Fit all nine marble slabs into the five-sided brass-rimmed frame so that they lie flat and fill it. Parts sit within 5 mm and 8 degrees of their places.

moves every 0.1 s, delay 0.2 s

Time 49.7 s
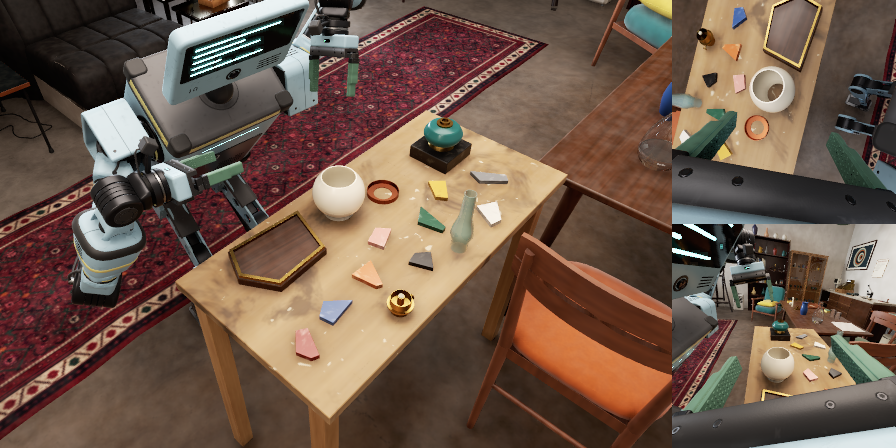C544 R446661465578508562561466428110e370727440 L498668536495590457427526563110e510636635

hold
R500498500 L500498500
R499493501e496492500 L499493501e499493501
R499487501e493484502 L499487501e497486502
R499482501e493479503 L499482501e497480502
R500479501e495476503 L500479500e496478502
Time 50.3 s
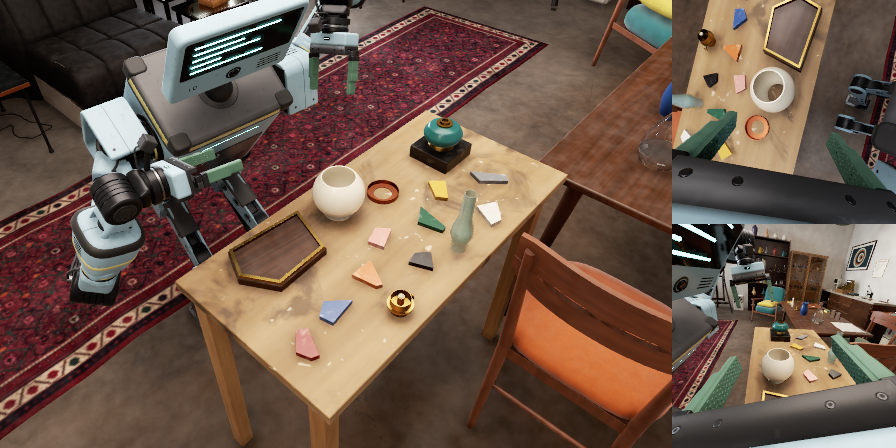C544 R446659465578507562560466428110e370725440 L498665536495590457427526563110e510635635

R500474500e497473501 L500475500e495476501
R500475500e497474501 L500475500e496477501
R500479500499500500500e497477502 L500478500e497479501
R500482499e497480503 L500482500499500499500e498480501
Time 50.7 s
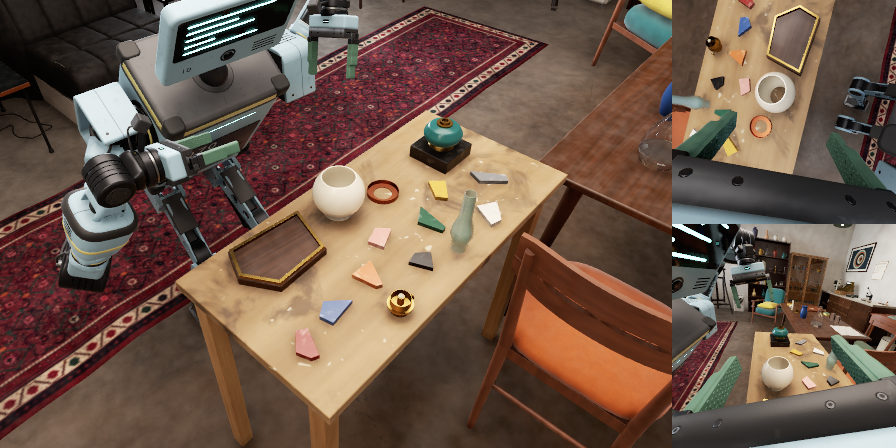C544 R446649465578507562561466428110e368714441 L497655537495590457427526563110e508625635

R500480499e497479503 L500480500e497479501
R500479500e497478502 L500479500500500500500e497478500
R500480500e497479502 L500481500e497479500
R500481500e498480502 L500481499e497480500
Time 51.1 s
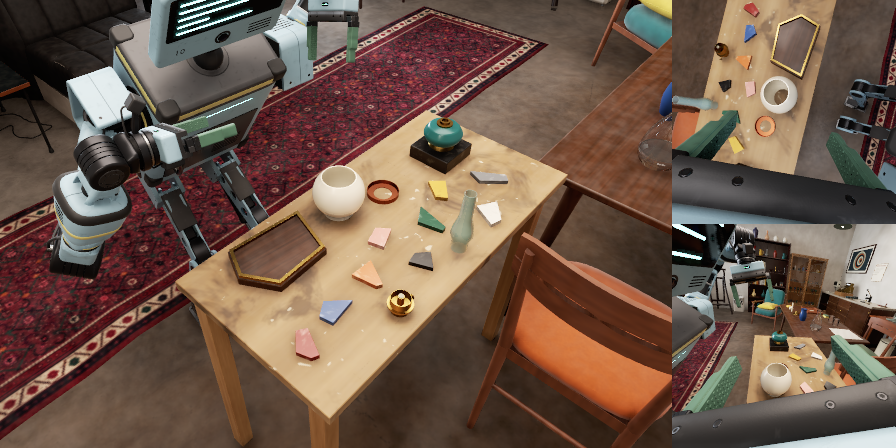C544 R446640465578508562561465428110e367704442 L497646537496590456427527563110e506616636

R500481500e498481502 L500481499e498480500
R500481500e498480502 L500480500e498480500
R501480500e498479502 L500480500e498480501
R501480500e498479502 L500480500e497480500
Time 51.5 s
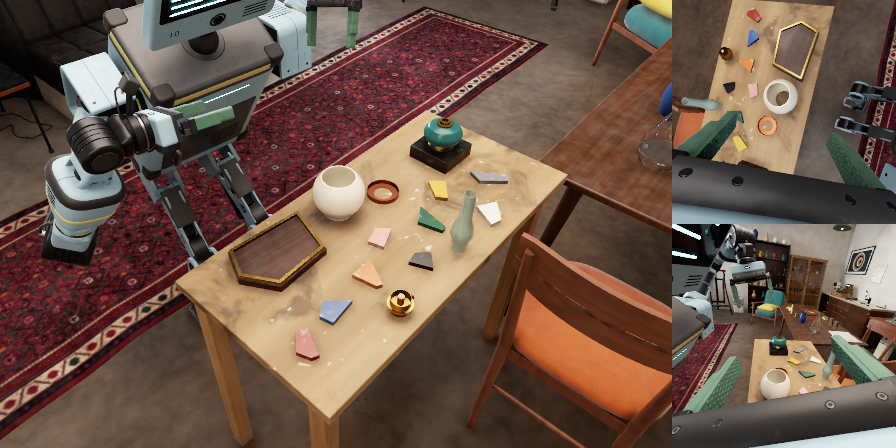C544 R446631465578508562561465428110e366695443 L497638536495590456427527563110e505607636

R500479500e498479502 L501479500e497479500
R500480499e498479502 L500480500e497479500
R500481499e497479502 L500481500e498479500
R500482499e496480503 L501482499e498479500
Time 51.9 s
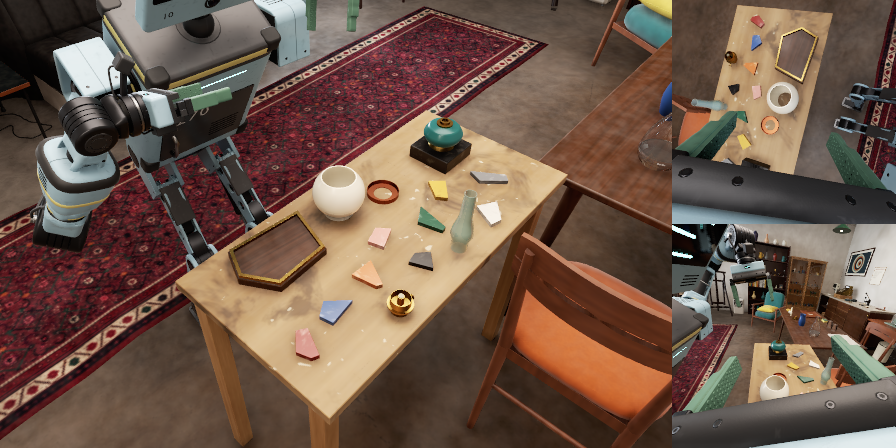C544 R446622465578508562561465428110e365685443 L497628536496590456427527563110e504597636

R501485500e495483504 L501485499e499479500
R501492499e496489503 L501491499e500485500
R501499499501500500500e497496502 L501498499500500501500
Re499500500
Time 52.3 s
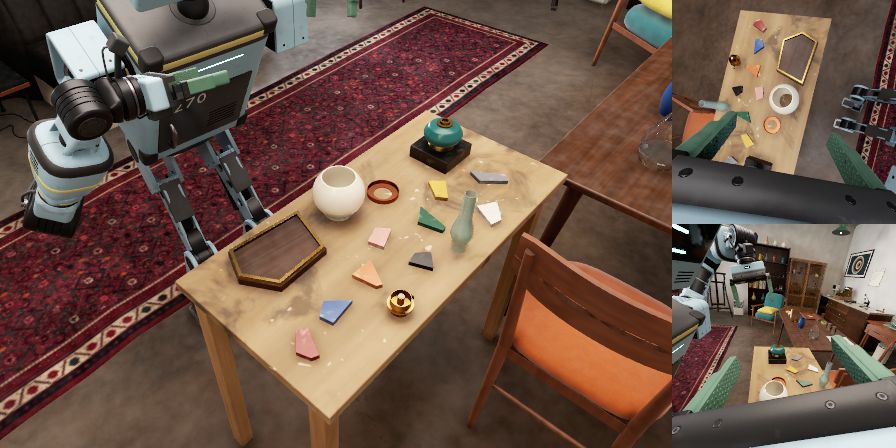C544 R446615465578508562561465428110e364676444 L498621536496590456427527563110e503588636

hold
hold
hold
B501500500
